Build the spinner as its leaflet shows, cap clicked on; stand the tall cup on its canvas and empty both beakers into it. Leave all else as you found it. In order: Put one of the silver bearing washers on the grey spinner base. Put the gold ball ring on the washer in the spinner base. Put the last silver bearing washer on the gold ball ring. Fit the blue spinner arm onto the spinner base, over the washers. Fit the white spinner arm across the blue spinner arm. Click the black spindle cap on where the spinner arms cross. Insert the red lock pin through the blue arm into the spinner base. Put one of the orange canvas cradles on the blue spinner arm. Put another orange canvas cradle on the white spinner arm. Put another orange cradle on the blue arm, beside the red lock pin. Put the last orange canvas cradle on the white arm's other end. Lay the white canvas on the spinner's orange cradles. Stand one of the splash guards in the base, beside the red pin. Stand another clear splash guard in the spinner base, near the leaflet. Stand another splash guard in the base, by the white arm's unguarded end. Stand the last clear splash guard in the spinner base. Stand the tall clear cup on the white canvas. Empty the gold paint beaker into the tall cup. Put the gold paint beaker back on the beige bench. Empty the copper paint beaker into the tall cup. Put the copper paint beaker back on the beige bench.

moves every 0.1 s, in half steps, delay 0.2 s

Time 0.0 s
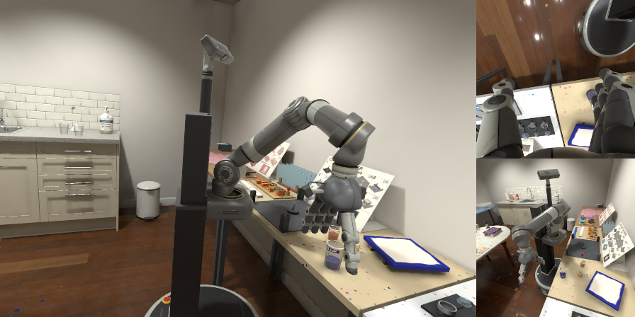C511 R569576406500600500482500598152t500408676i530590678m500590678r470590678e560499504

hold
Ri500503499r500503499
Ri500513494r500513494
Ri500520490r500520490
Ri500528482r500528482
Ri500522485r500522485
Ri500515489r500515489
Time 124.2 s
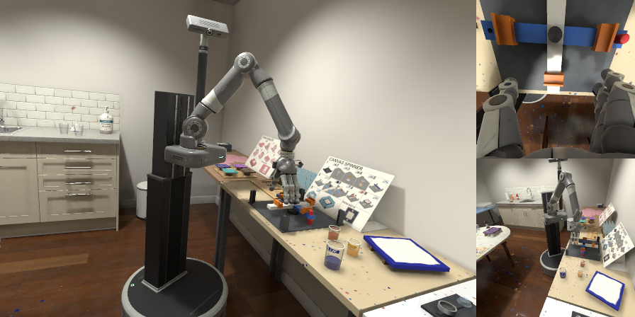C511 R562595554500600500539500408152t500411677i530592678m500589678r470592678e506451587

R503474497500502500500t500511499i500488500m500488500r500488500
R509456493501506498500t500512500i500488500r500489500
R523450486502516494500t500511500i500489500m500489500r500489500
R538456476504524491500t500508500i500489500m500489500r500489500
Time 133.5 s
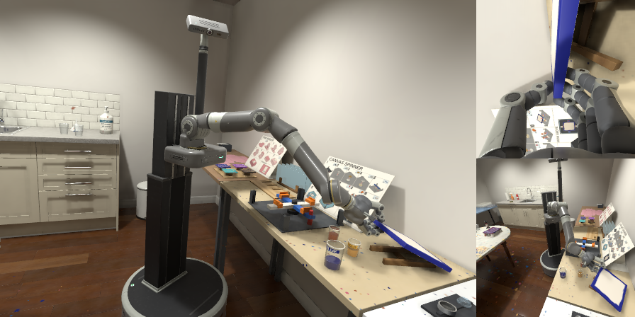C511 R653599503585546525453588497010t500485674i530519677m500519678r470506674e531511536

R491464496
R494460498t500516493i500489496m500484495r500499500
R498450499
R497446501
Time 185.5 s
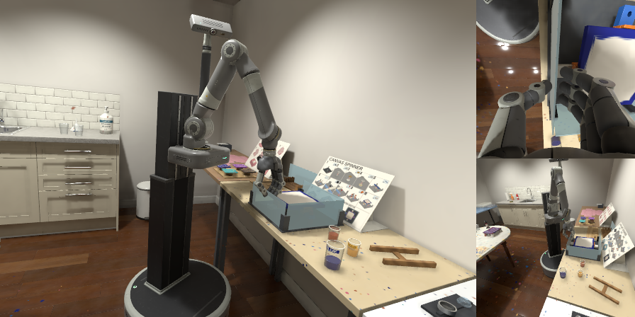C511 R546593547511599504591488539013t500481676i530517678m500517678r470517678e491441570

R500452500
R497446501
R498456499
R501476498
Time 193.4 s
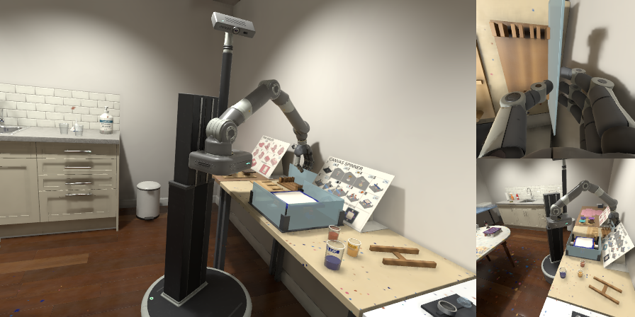C511 R620592685523597512587474543005t500485676i530513678m500513678r470514678e540474622

Rt500505500i500495500m500499499r500495500
Rt500501500i500499500m500498499r500499500
Rt500509496i500496498m500494497r500496498
Rt500516492i500491496m500489496r500492496
Rt500521488i500488494m500486494r500489495
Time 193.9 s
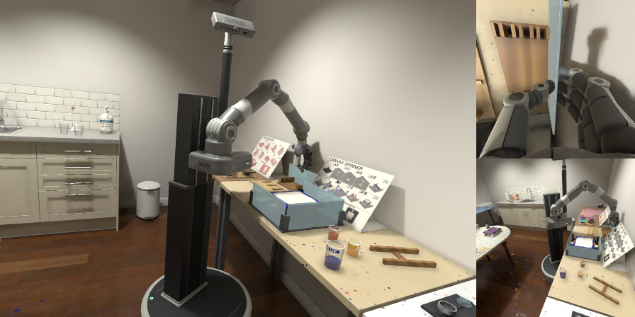C511 R620592685523597512587474543000t500488676i530511679m500511678r470511678e539474622

Rt500520489
Rt500520490i500488495r500489496
Rt500520490
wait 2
R498474499
R496450499
R496432499
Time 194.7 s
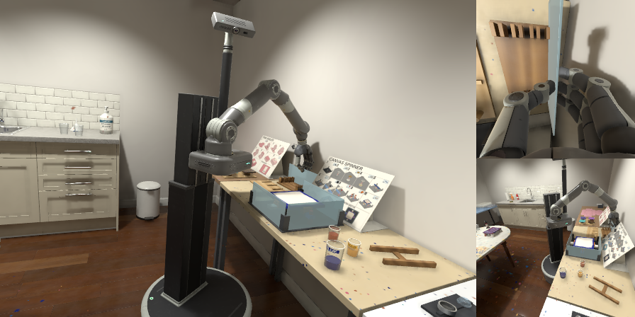C511 R620592685523597511587475543000t500489675i530510678m500510678r470511678e539473622

R493430495
R487432480499510502500
R474440457500524504500
R457464431503538508500e452448474
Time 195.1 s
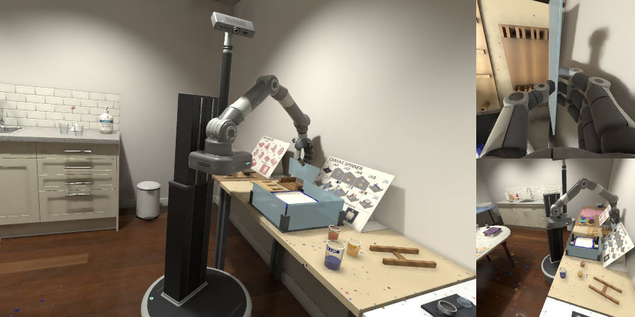C511 R618576683523597511588474540000t500489675i530510678m500510678r470511678e534465617

R443486411504550510500
R436496401503556510500
R435496399503556510500
R435498399503556510500
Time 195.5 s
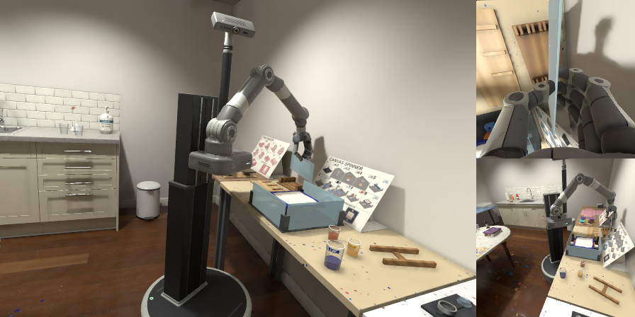C511 R607571665520598507598479507000t500489675i530510678m500510678r470511678e523454610

R437498399501556509500
R437498399501558507500
R435498399501558507500
R435498399500556506500
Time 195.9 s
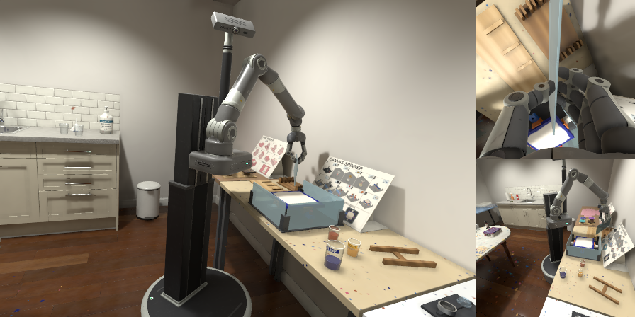C511 R593571643517599502592485465000t500489675i530510678m500510678r470511678e513444600

R437500399498556506500
R436500401498558506500
R436498401498558506500
R442498408497552503500
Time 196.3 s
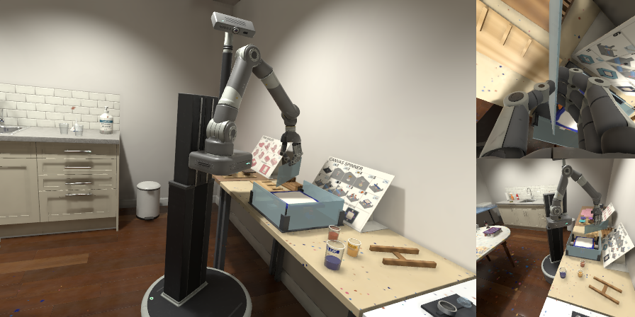C511 R581570623513599497573488433000t500489675i530510678m500510678r470511678e503438589

R450500420497546503500
R463506442497534503500
R478512463497520501500
R491510484m500487495r500489495
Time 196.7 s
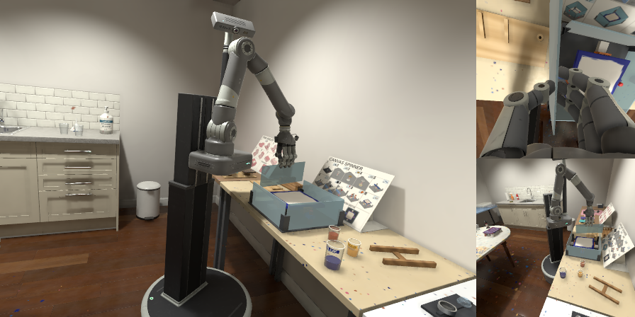C511 R569570604509599492544489411000t500489675i530510678m500510678r470511678e497435577

hold
R500498500499502502500
R500498500
R500500500500500500500
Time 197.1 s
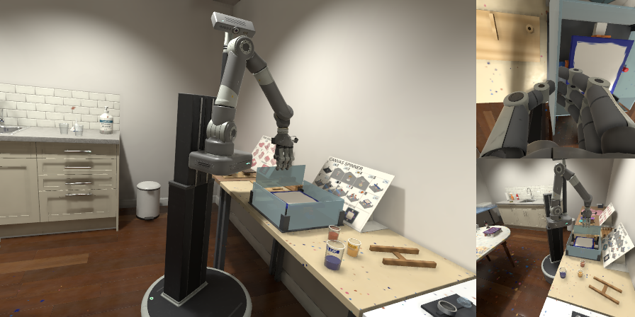C511 R567572601508599491539489408000t500489675i530510678m500510678r470510678e497435577

hold
hold
R500498500
R500498500498500499500
R497502501493500497500
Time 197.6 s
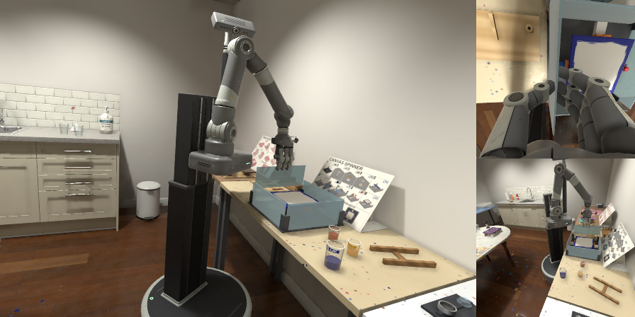C511 R567572601507599491538489408000t500489675i530510678m500510678r470510678e497435577

R496504505489498496500
hold
R499500502
hold
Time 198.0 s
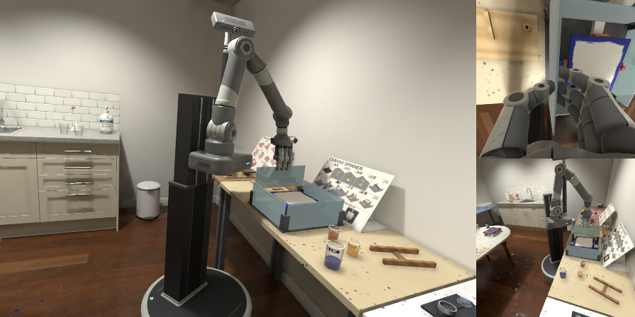C511 R566573602510599486539483409000t500489675i530510678m500510678r470510678e497435579

hold
hold
hold
R496500499498502499500
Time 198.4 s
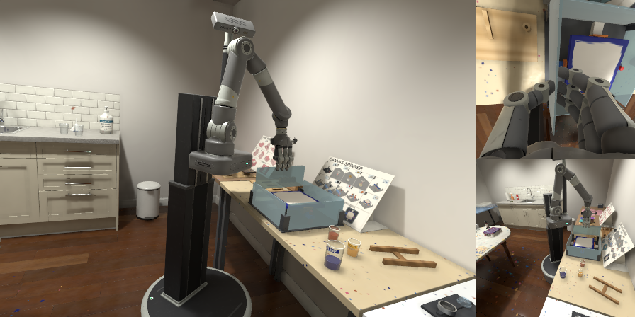C511 R566573602510598486539483409000t500489675i530510678m500510678r470510678e497435579

hold
R496500499500502500500
hold
hold
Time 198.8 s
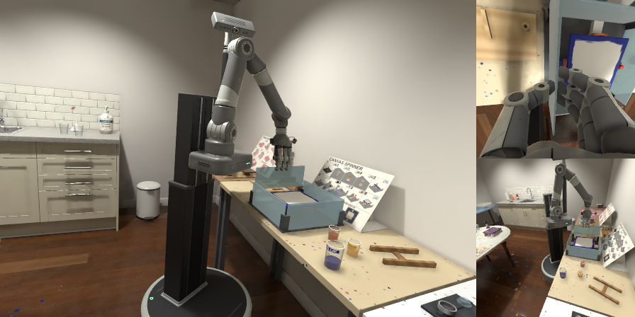C511 R566573602510598485538482409000t500489675i530510678m500510678r470510678e497435579

hold
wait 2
R500506500
R497512501
R494514500
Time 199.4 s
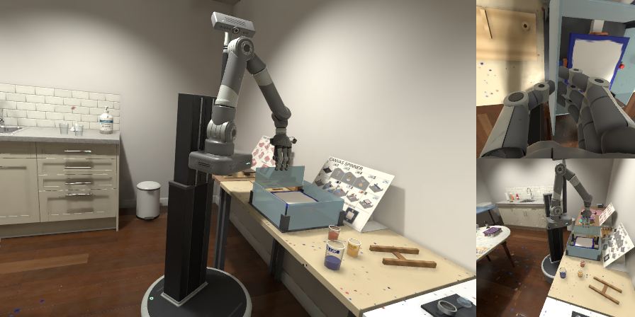C511 R566574601510598485537483409000t500489675i530510678m500510678r470510678e498435580

R493510497
R493508495
R494510498499500502500
R498514499
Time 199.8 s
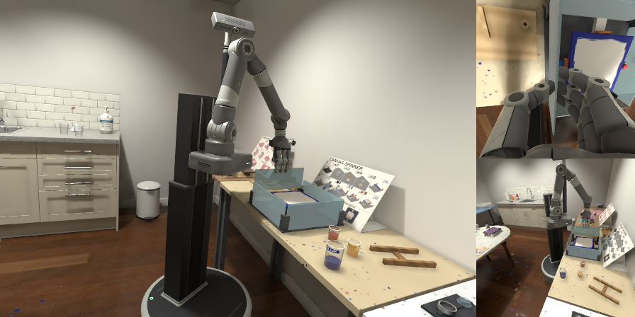C511 R564576601510598485537482409000t500489675i530510678m500510678r470510678e498435581

R500516500499500502500
hold
Rm500488496r500488495
hold
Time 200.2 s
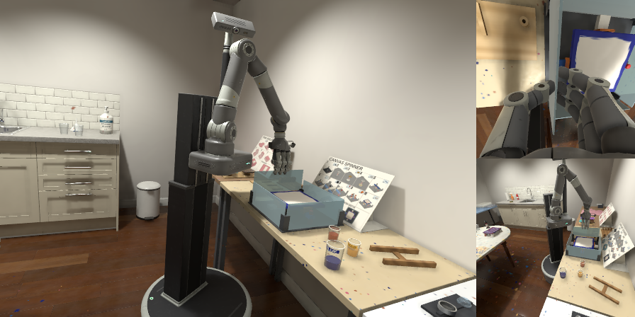C511 R564579601508598484538482409000t500489675i530510678m500510678r470510678e500436584

R500500500
hold
hold
hold
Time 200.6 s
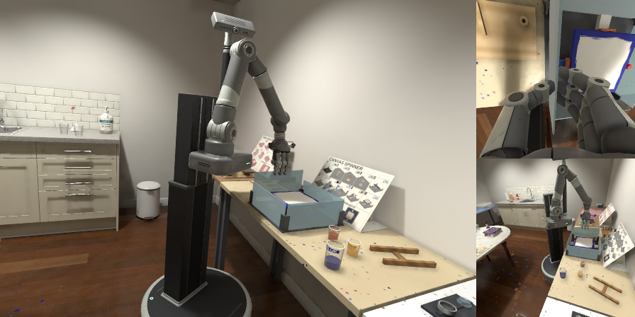C511 R564580601508598484538482409000t500489676i530510678m500510679r470510678e500436584

hold
hold
R497498501
hold
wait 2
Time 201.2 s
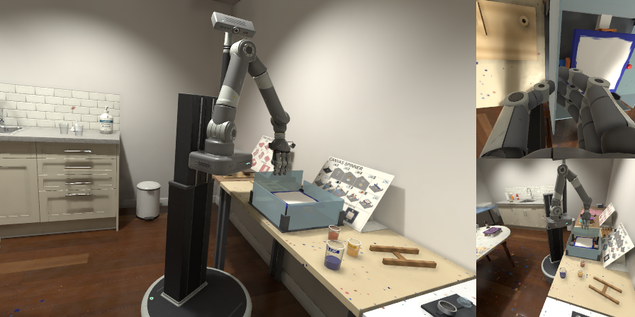C511 R564579601508598484538482409000t500489676i530510678m500510679r470510678e500436584

R503518499499500504500
R507536499
R506550500499500504500
R502550501
R500540500
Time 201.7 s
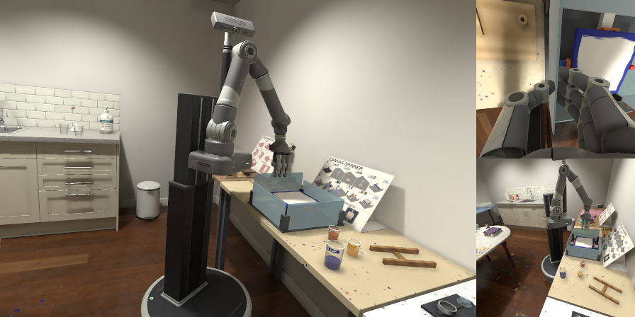C511 R565585601507598483538482409000t500489676i530510678m500510679r470510678e505439592

R500526500
hold
R498504499t500515493i500491496m500491496r500491496
Rt500505498i500497499m500497499r500497499
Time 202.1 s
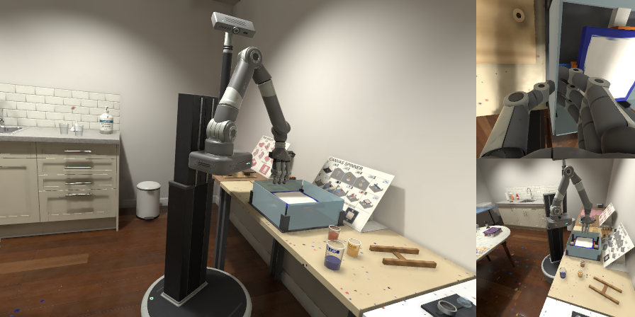C511 R565592601506598483538482409000t500489675i530510678m500510679r470510678e509442597

Rt500499500i500501500m500501500r500501500
Rt500498500i500502500m500502500r500502500
R501504498t500497500i500503500m500503500r500503500
Rt500496500i500504500m500504500r500504500
Rt500494500i500505500m500506499r500505500
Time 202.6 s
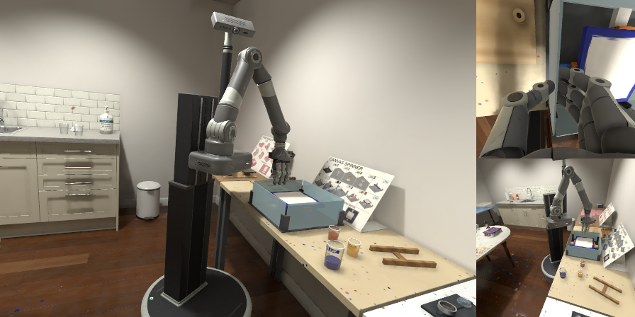C511 R565593601506598483538482409003t500486676i530512678m500512679r470513678e509442597

Rm500504499r500503500
Rt500497500
hold
hold
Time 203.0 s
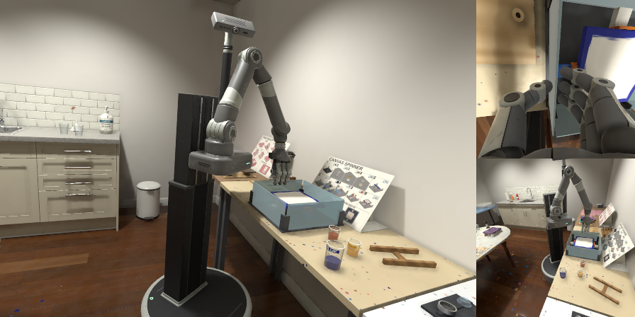C511 R565593601506598483538482409013t500481676i530517678m500517678r470517678e510442597

hold
R500474500t500491500i500508500m500508500r500509500
R501448496t500483500i500517500m500517500r500517500
R516440472t500476500i500518500m500523500r500518500
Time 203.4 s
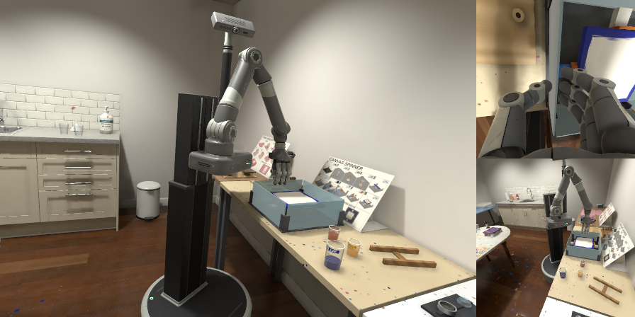C511 R565591601506598483538482409015t500480676i530518678m500518678r470518678e508441595

R533450444502500501500t500477500i500520500m500523500r500520500
R550472419504500501500i500516500r500517500
R552490398504500501500
R544500384504500501500i500506500r500506500
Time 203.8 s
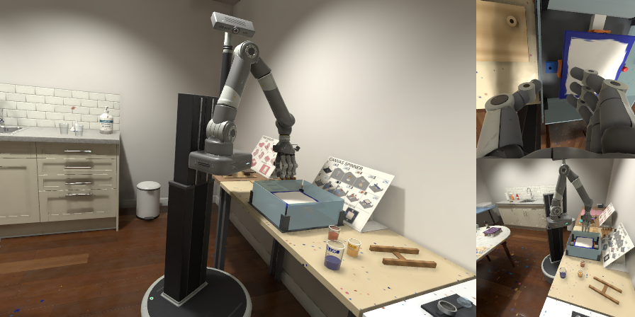C511 R572581590506599485538484409064t500456676i530540678m500543678r470541678e505437584

R533500380504500501500t500498500
R529500380504500501500
R529500380504500501500
R530500381502500501500
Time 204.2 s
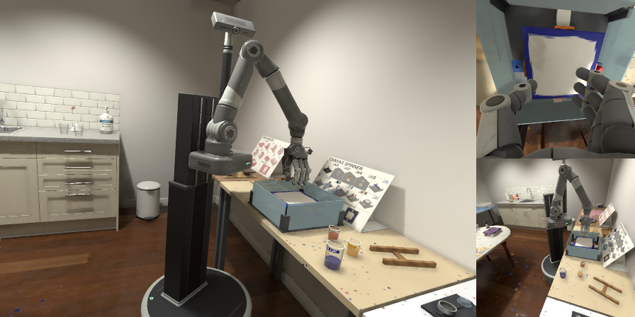C511 R580581565504599489539488409071t500452676i530546678m500546678r470546678e512438578

R535500380502500501500
R538498384502500501500
R540500383502500501500
R536500383502500501500
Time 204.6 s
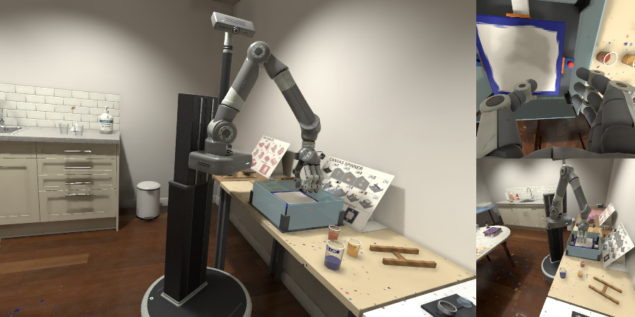C511 R588581539503600492539491408071t500452676i530546678m500546678r470546678e522441572

R530500381503500499500
R525498379503500499500
R520498379
R514500379500500500500
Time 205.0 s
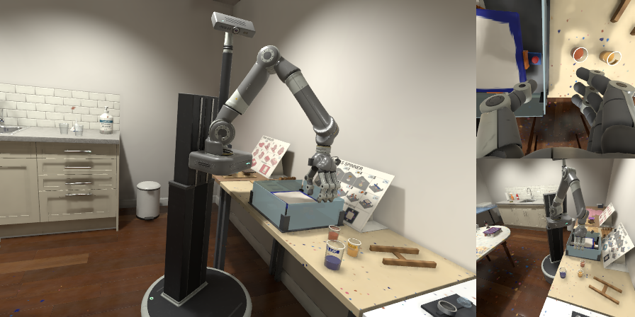C511 R596580509502600495539494408071t500452676i530546678m500546678r470546678e534447561

R508500378502500501500
R500500375
R496500376501500498500
R492504380501500498500
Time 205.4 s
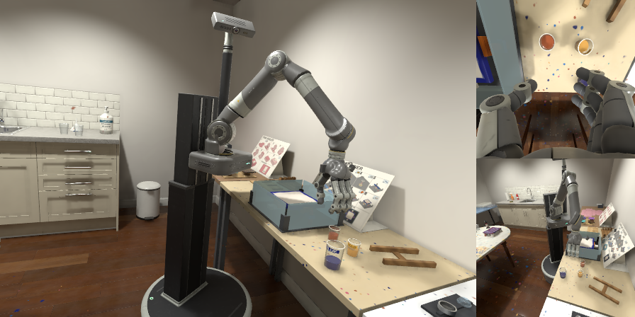C511 R597581482501600496539496408071t500452676i530546678m500546678r470546678e542454547

R490512384500500500500
R490536408500500500500
R493558437
R497560469
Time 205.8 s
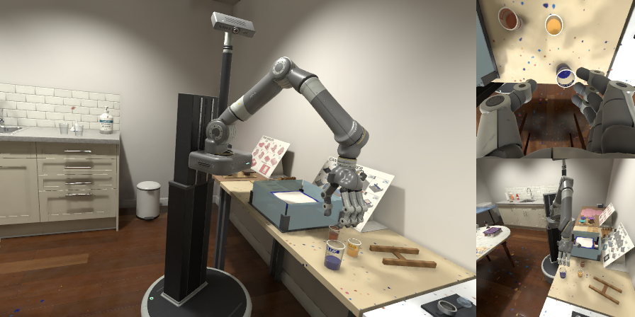C511 R595584461501600498539498408071t500452676i530546678m500546678r470546678e547464532

R500550489
R499528502
R499510502
R501500503500500500500
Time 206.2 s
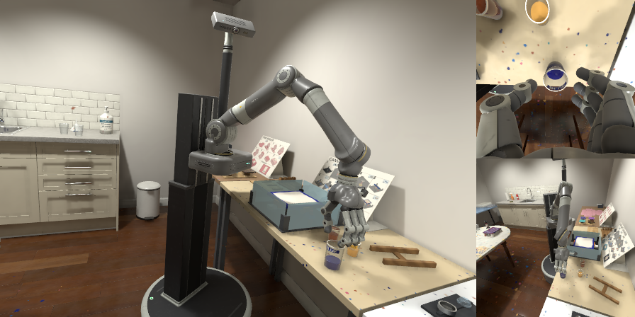C511 R595595456501600498539497408071t500452676i530546678m500546678r470546678e550470527

hold
hold
hold
R498514499
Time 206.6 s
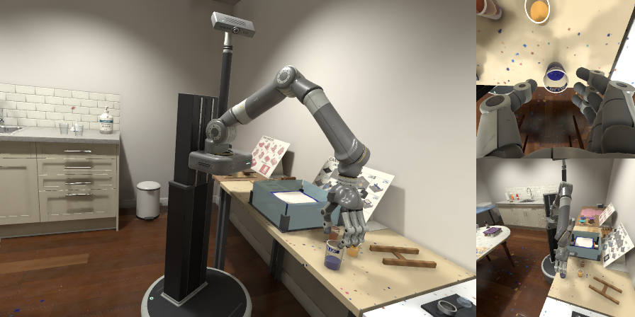C511 R595595457501600498539497408071t500452676i530546678m500546678r470546678e550470527

R496528499
R497534497
R499532497
R500532500
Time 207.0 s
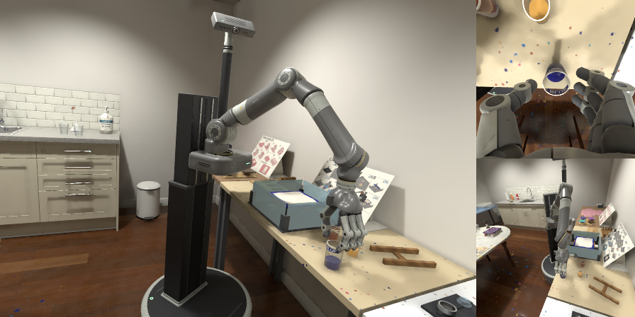C511 R595600456501600498539498408071t500452676i530546678m500546678r470546678e551472525

R500528500
R500516500
Re505504504
hold
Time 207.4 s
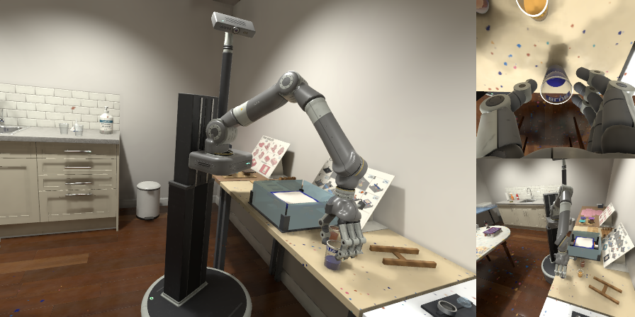C511 R595606456501600498539498408071t500452676i530546678m500546678r470546678e553475524

R499500502
hold
Rt500508500i500492500m500492500r500492500
Rt500512500i500488500m500488500r500488500
Rt500512500i500488500m500488500r500488500
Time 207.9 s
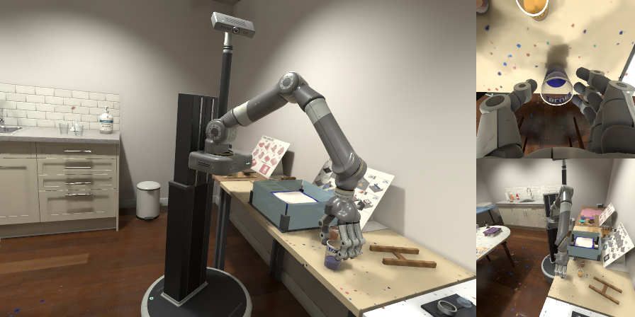C511 R595606456501600498539497408071t500452676i530546678m500546678r470546678e553475524

Rt500512500i500488500m500488500r500488500
Rt500501500i500493500m500497500r500493500
Rt500504498i500500499r500500499
Rt500508497i500500499m500495498r500501499
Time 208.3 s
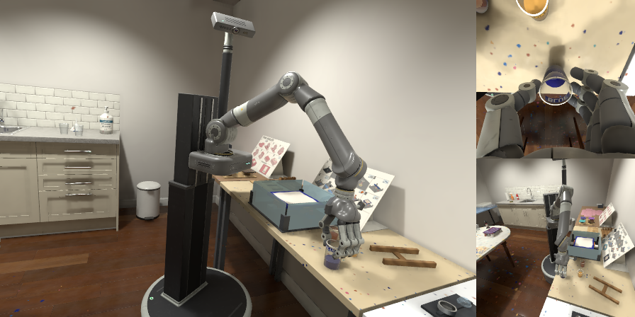C511 R595606457501600498539497408051t500462676i530532678m500537679r470532678e553475524

Rt500512497i500499499m500493498r500499499
Rt500510498
Rt500510498i500497499m500489498r500496499
Ri500497500m500487498
